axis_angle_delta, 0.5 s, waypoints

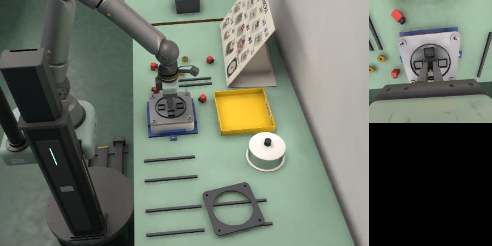R -31 -405 878, 0 0 -100, -100 -1 0, 12. Base. Camera -1079 -398 1912, 67 -3 -74, -8 -100 -3

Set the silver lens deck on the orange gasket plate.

position: 0.0 0.0 0.0; rotation: -0.42 -0.85 0.31 0.1; gripper: 2.7
